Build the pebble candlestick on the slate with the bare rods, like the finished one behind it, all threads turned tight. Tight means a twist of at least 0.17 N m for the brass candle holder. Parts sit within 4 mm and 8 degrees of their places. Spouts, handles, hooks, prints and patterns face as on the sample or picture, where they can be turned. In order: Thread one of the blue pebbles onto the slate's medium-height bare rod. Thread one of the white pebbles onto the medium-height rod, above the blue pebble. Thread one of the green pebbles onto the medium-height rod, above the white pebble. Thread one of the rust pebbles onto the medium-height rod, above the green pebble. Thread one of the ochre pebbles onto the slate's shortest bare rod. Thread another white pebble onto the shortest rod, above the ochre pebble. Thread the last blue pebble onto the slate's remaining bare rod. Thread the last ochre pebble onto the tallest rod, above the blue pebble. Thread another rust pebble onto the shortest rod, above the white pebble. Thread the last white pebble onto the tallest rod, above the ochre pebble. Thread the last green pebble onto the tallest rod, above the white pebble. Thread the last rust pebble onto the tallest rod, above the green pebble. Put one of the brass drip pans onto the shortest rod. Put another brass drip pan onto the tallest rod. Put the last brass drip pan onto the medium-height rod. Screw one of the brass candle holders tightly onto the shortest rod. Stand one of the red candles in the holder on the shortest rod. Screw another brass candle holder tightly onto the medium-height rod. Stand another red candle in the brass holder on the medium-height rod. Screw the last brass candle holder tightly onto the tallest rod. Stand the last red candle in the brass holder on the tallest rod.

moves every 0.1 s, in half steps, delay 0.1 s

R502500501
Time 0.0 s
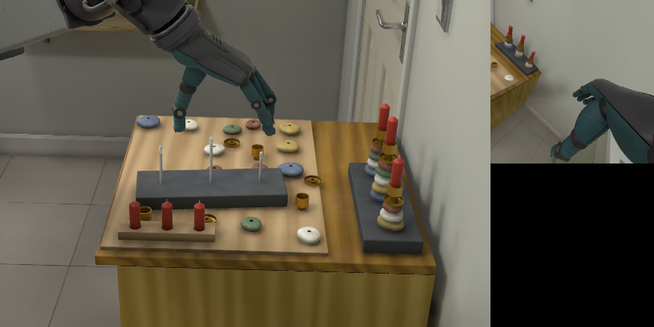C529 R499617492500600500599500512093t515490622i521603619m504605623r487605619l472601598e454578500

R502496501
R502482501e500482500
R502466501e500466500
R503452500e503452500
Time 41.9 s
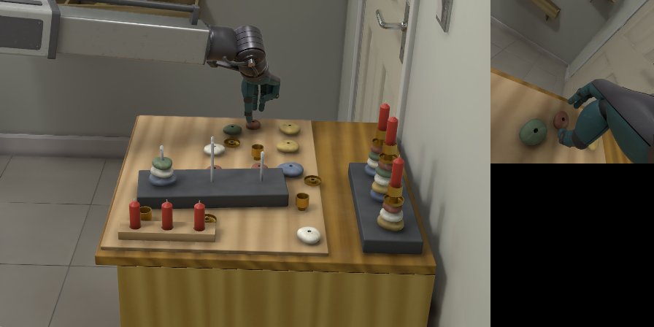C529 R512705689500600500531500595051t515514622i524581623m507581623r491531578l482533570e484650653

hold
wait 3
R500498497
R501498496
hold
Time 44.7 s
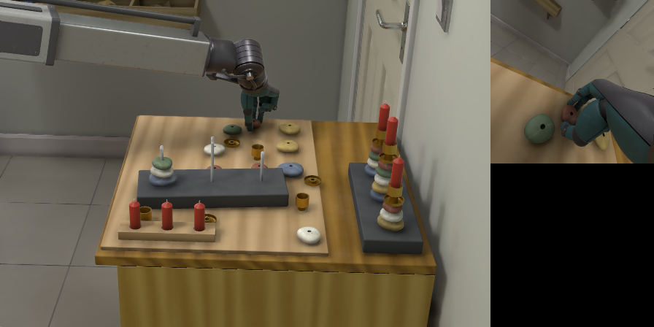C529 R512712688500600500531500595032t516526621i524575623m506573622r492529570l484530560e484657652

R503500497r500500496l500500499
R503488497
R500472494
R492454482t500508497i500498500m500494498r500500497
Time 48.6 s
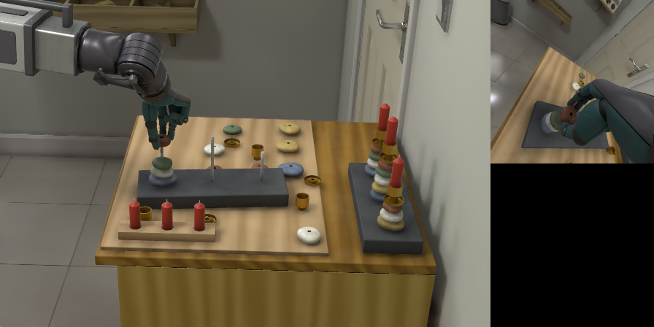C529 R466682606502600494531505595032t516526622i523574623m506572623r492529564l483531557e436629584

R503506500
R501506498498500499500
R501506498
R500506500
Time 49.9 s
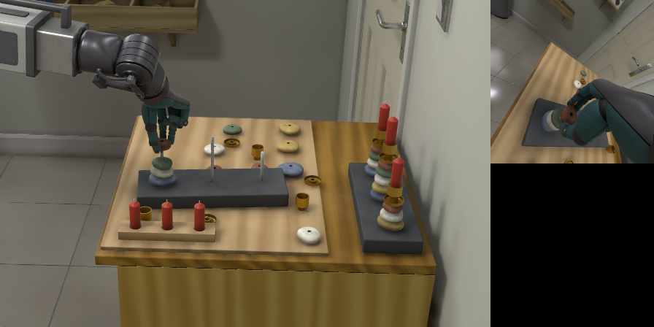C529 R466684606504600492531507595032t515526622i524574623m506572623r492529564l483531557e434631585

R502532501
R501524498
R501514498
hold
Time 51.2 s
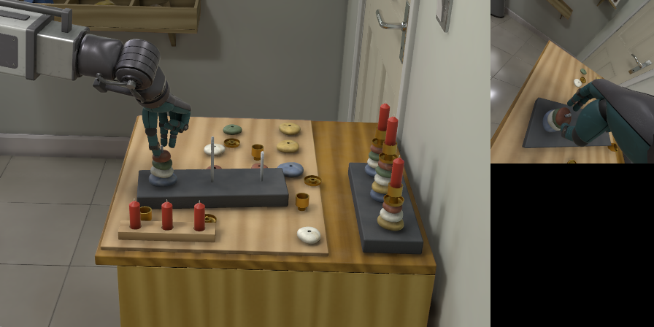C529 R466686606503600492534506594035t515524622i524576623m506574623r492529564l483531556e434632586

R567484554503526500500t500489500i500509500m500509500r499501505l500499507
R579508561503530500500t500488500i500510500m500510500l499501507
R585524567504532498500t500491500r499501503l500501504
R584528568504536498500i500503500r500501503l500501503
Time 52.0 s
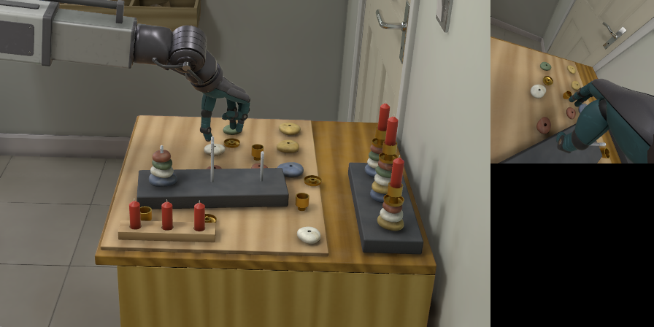C529 R495688630500600495570504572064t515508622i524587623m506587623r492531574l482532566e454635608

R581532566503538497500
R581530566504536498500
R584530565504534498500
R582532567503530497500
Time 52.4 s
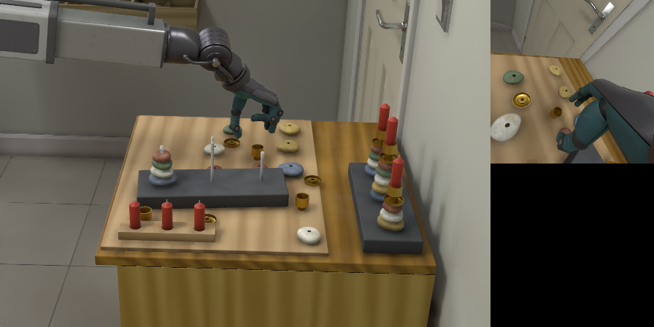C529 R514695646499600498588502548064t515508622i524587623m506587623r492531578l482532570e466641623

R576532562503526497500
R567532554501522498500
R551530539501514498500
R531526525501508498500
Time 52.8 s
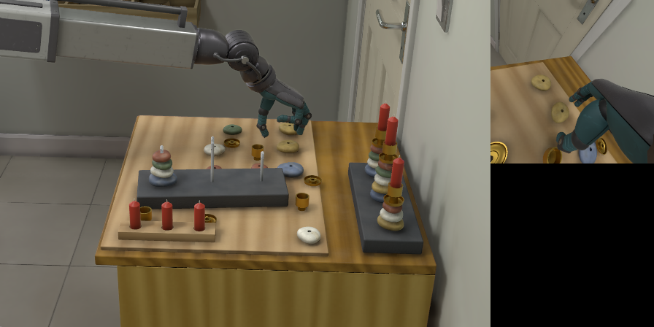C529 R528701657499600500594501533064t515508622i524587623m506587623r492531578l482532570e479647638

R513514509
hold
hold
hold
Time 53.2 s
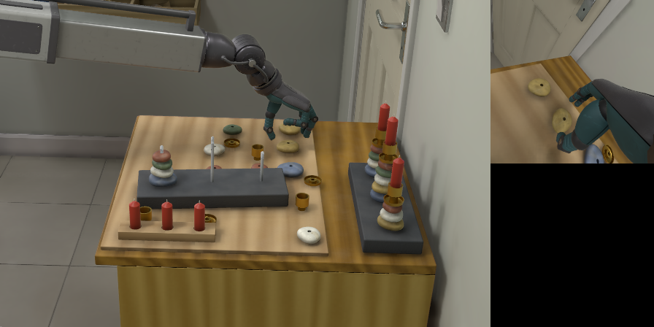C529 R532704661500600500595500530064t515508622i524587623m506587623r492531578l482532570e483650642

hold
hold
R500500497
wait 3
R500512497
R500526497
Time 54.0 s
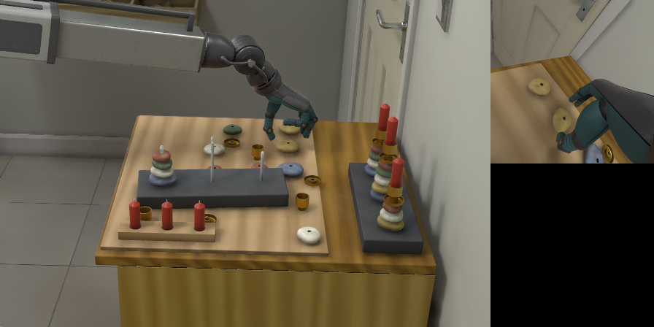C529 R532704661500600500595500530064t515508622i524587623m506587623r492531578l482532570e482650642

R501530498
R501526498
R501520498
R500516497
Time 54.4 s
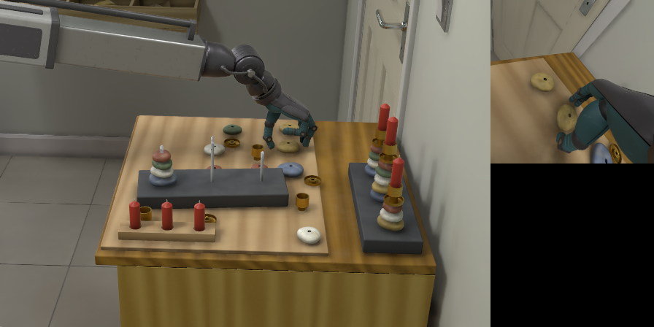C529 R532710660500600500595500530064t515508622i524587623m506587623r492531578l482532570e482655642

hold
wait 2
Ri500499500m500498500
Rt500504500i500495500m500495500
hold
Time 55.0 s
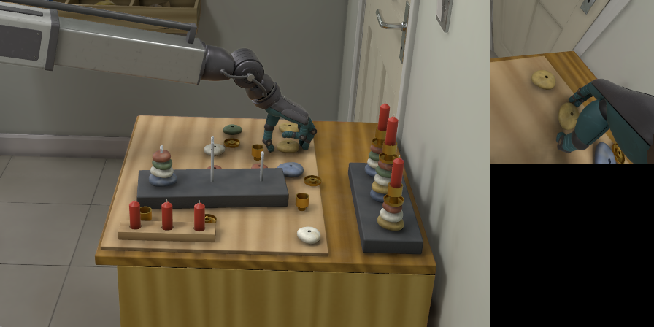C529 R532711660500600500595500530063t515508622i524586623m506587623r492531578l482532570e482656641

Ri500496500m500495500
Rt500502500i500496500m500495500
Rt500502500i500496500m500495500
Rt500503500i500496500m500495500
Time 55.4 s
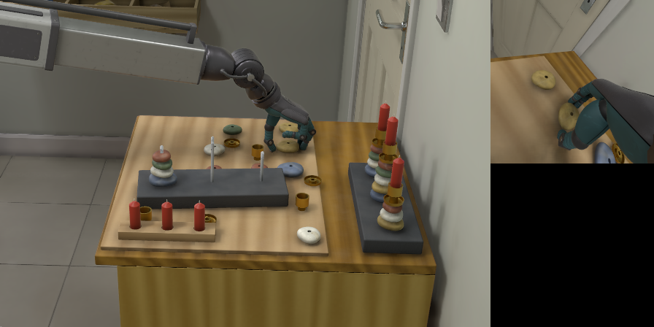C529 R532711660500600500595500530054t515512622i524581623m506582623r492531578l482532570e482656641

Rt500503500i500495500m500495500
R501502498t500503500m500495500
Rt500498500i500501500m500495500
Rm500494500
Rt500505499i500496499m500498499
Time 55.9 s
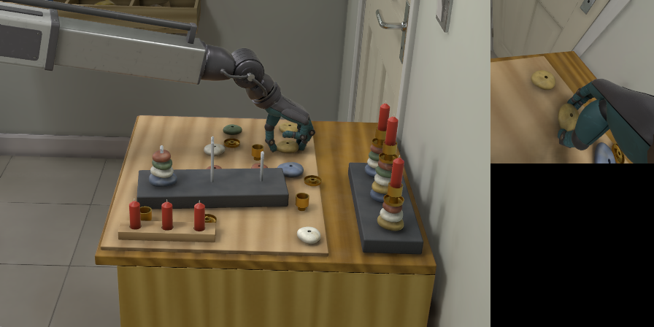C529 R532711660500600500595500530048t515514622i524577623m506577623r492531578l482532570e482656641

Rt500513498i499493499m500496498r500499497l501499498
Rt501518497i499491499m500493498r500499496l502499496
Rm500492498r500499496
Rt501516497i499491499m500491498r500499496l502500496
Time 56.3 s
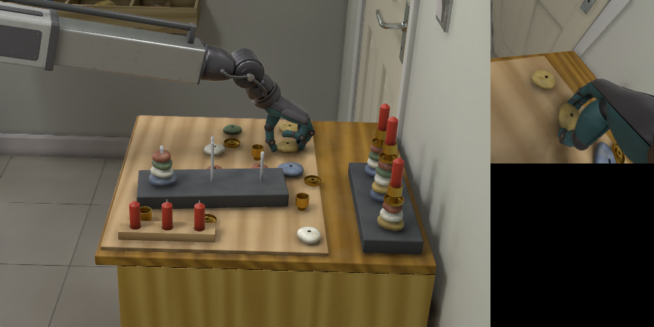C529 R532711660500600500595500530046t515516622i524577623m506576623r492530575l482531567e482657641

Rr500499496l502500496
Rr500499496l501499496
Rm500492498r500499496l501499496
R501498498r500499496l500499496
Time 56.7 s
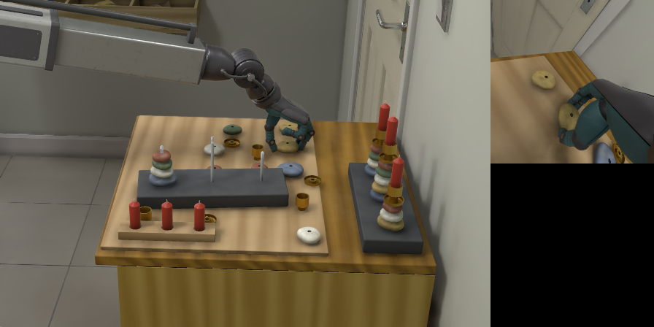C529 R532711660500600500595500530045t515515622i524576623m506576623r492529571l484531562e483656641

R501488498r500499496
R501474498r500499496l500500498
R500454494
R496440486r500500497l500501499
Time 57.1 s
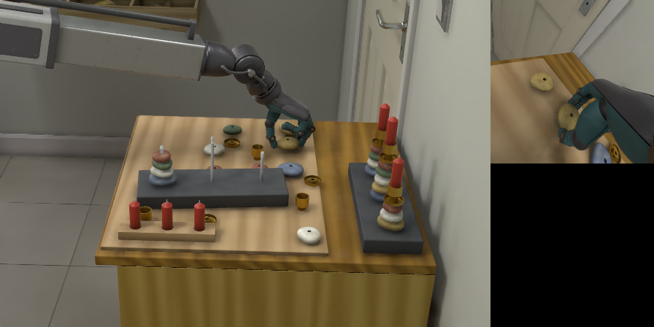C529 R532708660500600500595500530046t515515622i524576623m506576623r492528567l483530558e482654641

R487434460
R479440433
R474450414r500501498
R473460407
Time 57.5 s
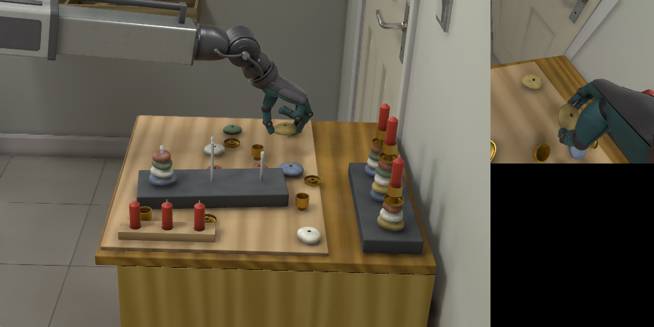C529 R529695651500600500595500530046t515515622i524576623m506576623r492528565l483531557e479643635

R471464406
R471470406
R471472406
R471470406
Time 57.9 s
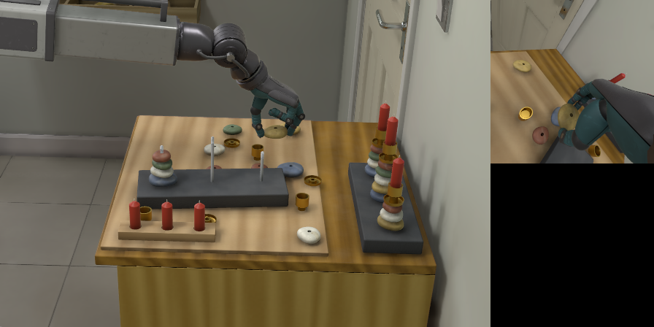C529 R523689633500600500595500530045t515515622i524576623m506576623r492529564l483531557e473637618

R473476410
R478484419499502502500
R483500443
R489510467
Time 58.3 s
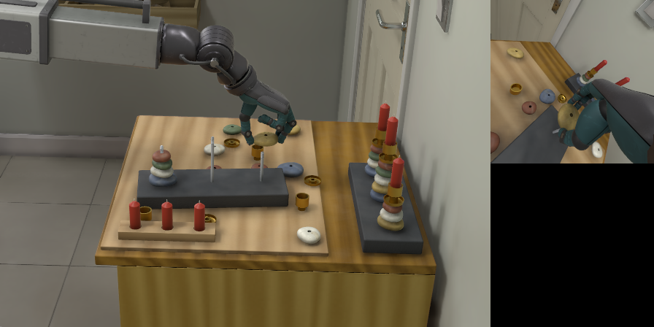C529 R517684613500600500596500529045t515515622i524576623m506576623r492529564l483531557e467633602

R496510486
hold
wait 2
R501500498
hold
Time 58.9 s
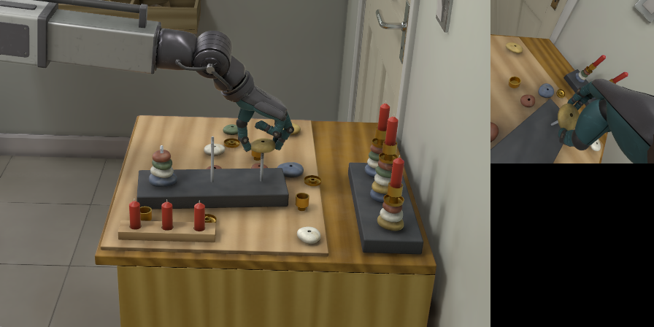C529 R516686610500600500596500529045t515515622i524576623m506576623r492529564l483531557e466634599

R501502498502500504500
R501504498502500507500
R501506498
R501506498500500503500
R500506500
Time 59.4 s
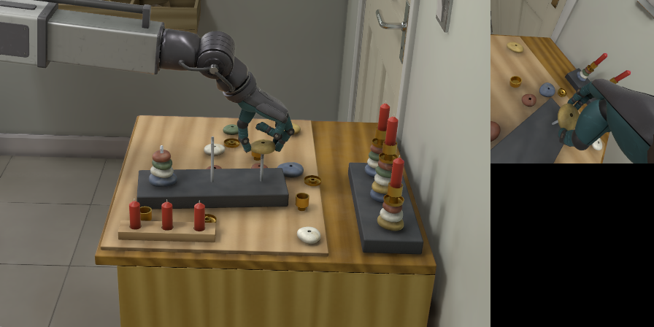C529 R516686610497600501596503529045t515515622i524576623m506576623r492529564l483531557e467634598

R500506500
R500506500
R501504498
R501502498
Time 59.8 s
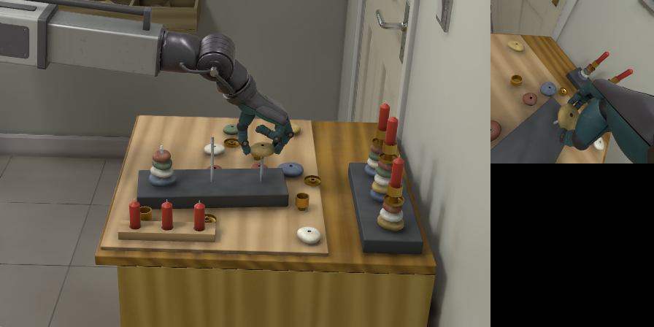C529 R516688610496600501596504529045t515515622i524576623m506576623r492529564l483531557e467635598

hold
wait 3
R502500501
hold
hold
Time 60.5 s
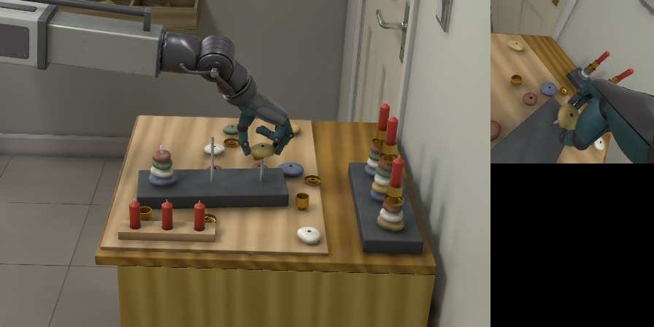C529 R516688610496600501596504529045t515515622i524576623m506576623r492529564l483531557e468635598

hold
R501514498
R501530498
R500542500
R500546500
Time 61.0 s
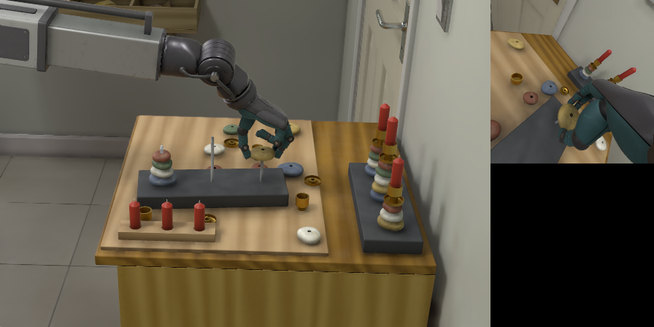C529 R516690611496600501596504529045t515515622i524576623m506576623r492529564l483531557e468638599

R500546500
R501542498
R500532500
R500520500
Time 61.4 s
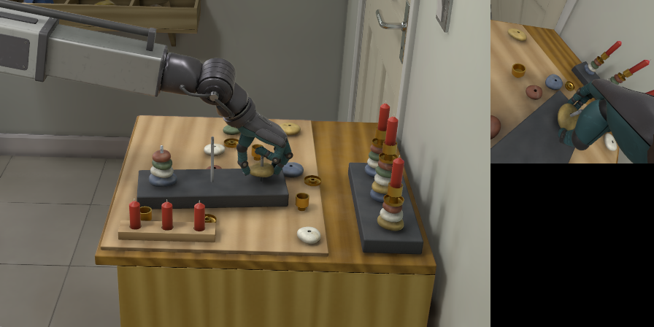C529 R516701611496600501596504529045t515515622i524576623m506576623r492529564l483531557e468646599

R500510500
hold
hold
Rt501513498i500494500m500495499
R501498498t500504500i500498500m500498500
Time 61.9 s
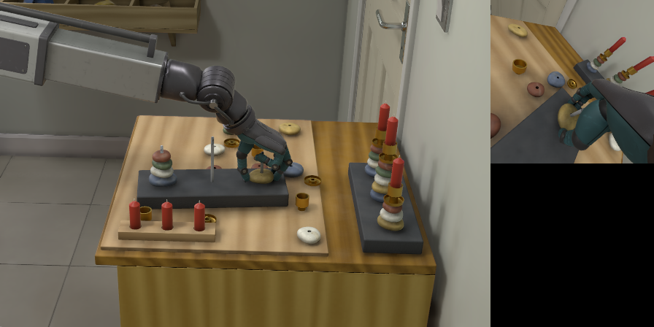C529 R516703611496600501596504529045t515515622i524576623m506575622r492529564l483531557e468648599

R501496498t500499500i500501500m500501500r500500501
R501494498r500501500
R505488491500498500500i500501500m500501500r500500499
R513480479501496498500t500499500i500501500m500501500r500500499
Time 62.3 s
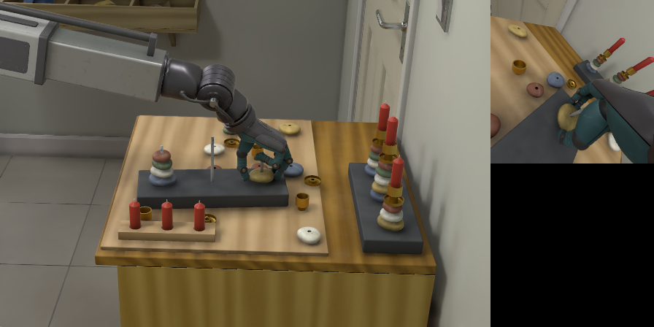C529 R516702610496600501596504529049t515514622i524578623m506577623r492529565l483531557e468647599

R527484454501492498500t500497500i500504500m500504500r500500502l500500502
R538492429501488498500t500494500i500507500m500508500r499501505l499501505
R545498415500484497500i500507500m500508500r499501506l500500505
R549502410500482497500t500498500r499500503l500501508
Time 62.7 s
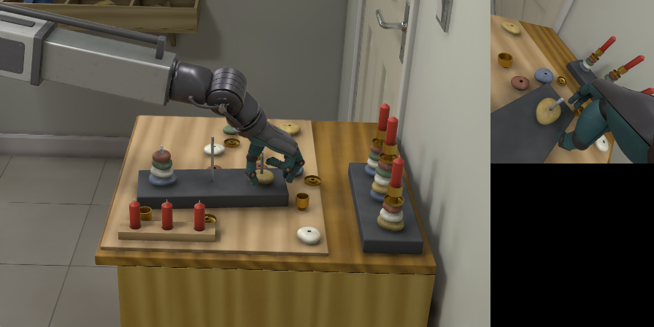C529 R522700600497600501593502536058t515510622i524583623m506583623r492530568l482531560e473645590

R552506407500480497500r500501503l500500505
R551510409500480497500r500501503
R547512413500484497500r500501503l500501502
R540512424500488497500r500501503l500501502
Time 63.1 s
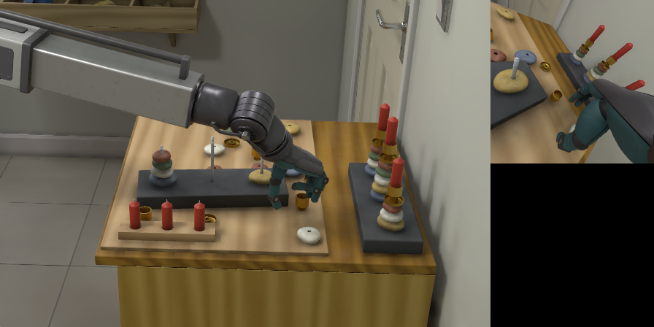C529 R533701581499600500587501549062t515509622i524586623m506586623r492531573l482531566e485647571

R529514446498492499500r500501503l500501502
R518516468r500500503l500501504
R508512485500498500500
hold
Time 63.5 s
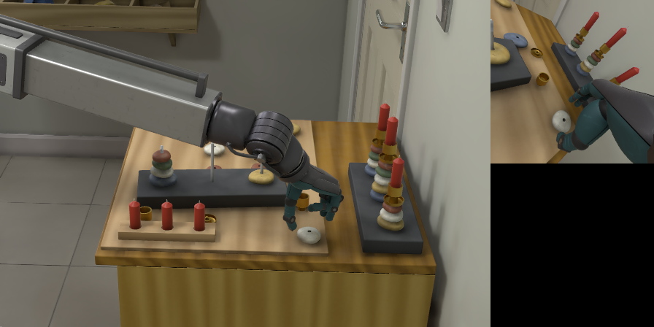C529 R538704571500600500585500553062t515509622i524586623m506586623r492531577l482533569e492650559

hold
hold
hold
R501512498t500502500i500496500m500498500
R501524498i500497500m500499500
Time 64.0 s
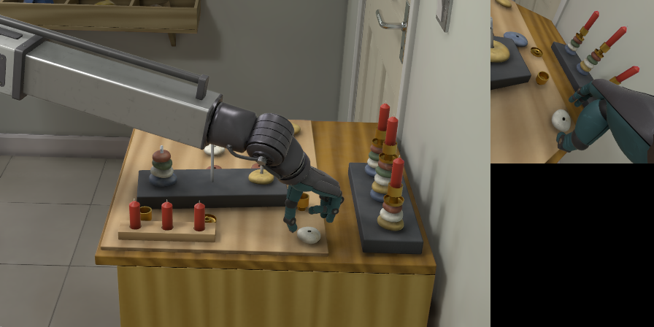C529 R538704570500600500585500553062t515509622i524586623m506586623r492531578l482533570e493651558

R500530500t501507500i499495501m500497500r500500498l501499499
R500528500t500501500i500499500m500499500r499500500l501500501
R502522501
R502514501t500504500i500498500m500497500r500500499l501500500
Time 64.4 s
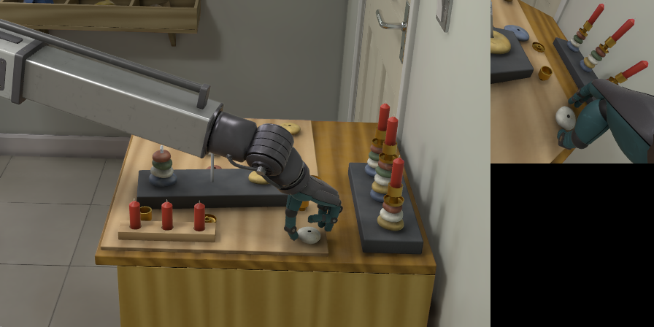C529 R538709570500600500585500553055t515513622i524582623m506584623r492531578l482532570e493655558

Rt500500499i500501500m500499500r500500499l500500501
R500502500t500502500i500499500m500498500l501500500
Rt500499500i500501500m501500500l500500501
Rm500499500
Ri500499500m500498500
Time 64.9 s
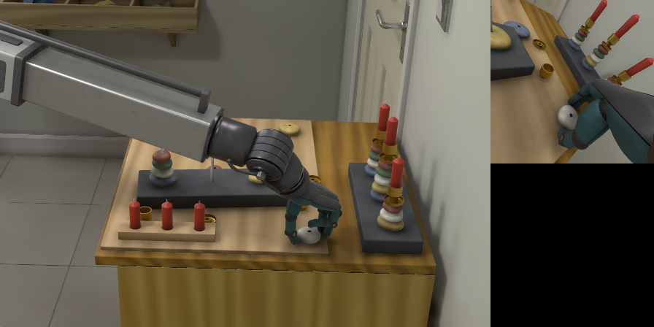C529 R539711570500600500585500553053t515514622i524581623m506582623r491531578l482532570e493657558

Rt500503500i500497500m500495500
Rt500504500
Ri500497500m500495500
Ri500496500m500495500
Rt500502500i500496500m500495500
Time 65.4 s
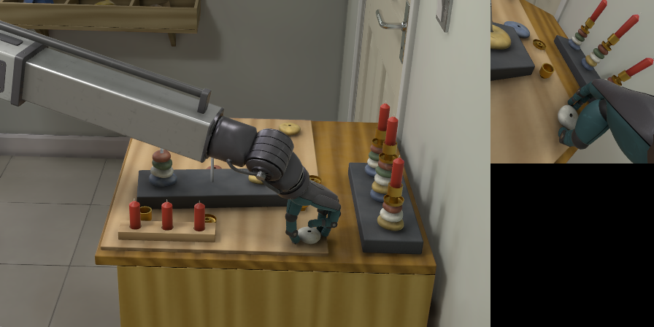C529 R539711570500600500585500553046t515516622i524578623m507577623r491531578l481532571e493657558

Rt500502500i500494500m500495500
Rt500503500i500493500m500495500
Ri500493500m500495500
Rt500499500i500498500m500495500
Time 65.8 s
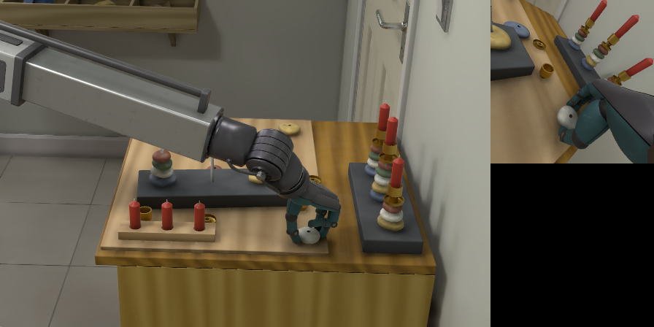C529 R539711570500600500585500553040t515518622i524572623m507572623r491531578l481532571e493657558

Rt500502500i500496500m500499500
Rt500509498i499494499m500497499r500500498l501500499
Rt501516497i499492499m499495498r500499496l502499496
Rt502519496i499491498m499493498r500499496
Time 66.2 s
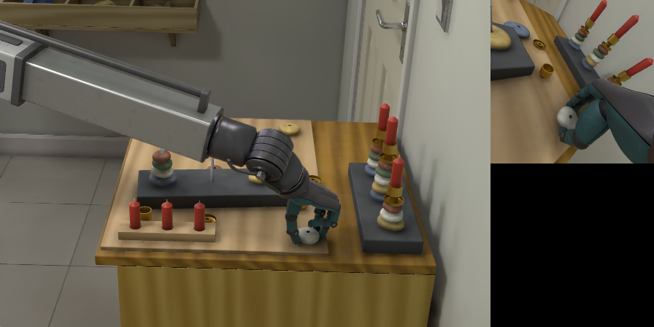C529 R539711570500600500585500553037t515517622i524570623m507570623r491531577l482532570e493657558

Ri499490498r500499496l502500496
Rt502518496i499489498m500492498r500499496l502500496
Rr500499496l501500496
Ri498489498r500499496l501499496
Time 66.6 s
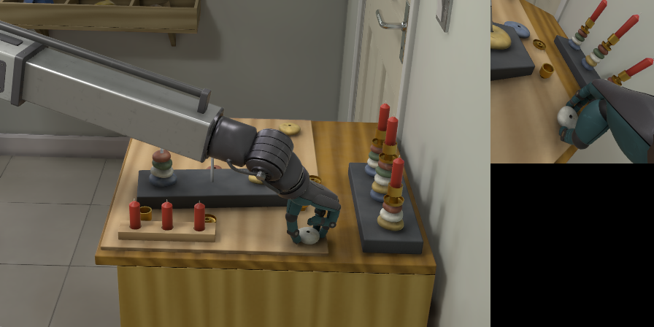C529 R539711570500600500585500553036t515518622i524570623m506569623r491530573l483531565e493657558

Rr500499496l501500496
R500500500r500499496l501500497
R500488500r500499496l500500497
R500470500t502519496r500500496
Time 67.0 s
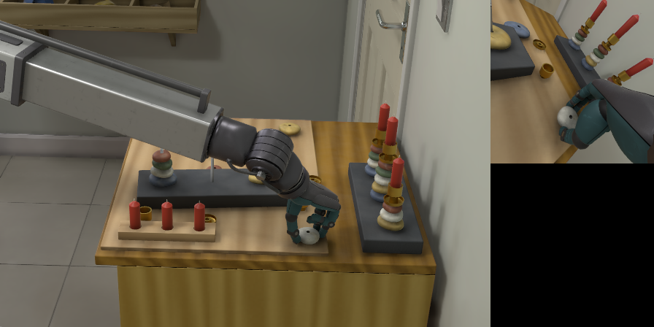C529 R538711570500600500585500553036t515518622i524569623m506569623r492529568l484531559e493657558

R498448506
R491432519r500500497
R476432546
R463436569
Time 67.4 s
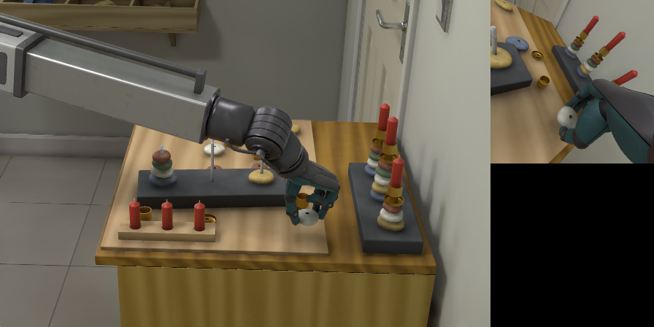C529 R537700573500600500585500553036t515518622i524569623m506569623r492528566l483530557e492649560

R456448584
R456456589
R454462592
R452464591
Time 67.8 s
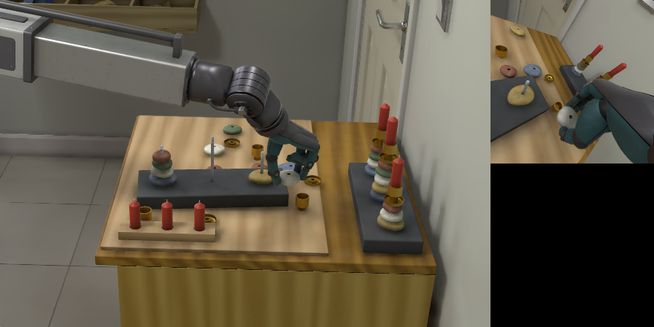C529 R529691588500600500585500553036t515518622i524569623m506569623r492528565l483530557e483638574

R455470585
R460478579
R471494557
R482506535
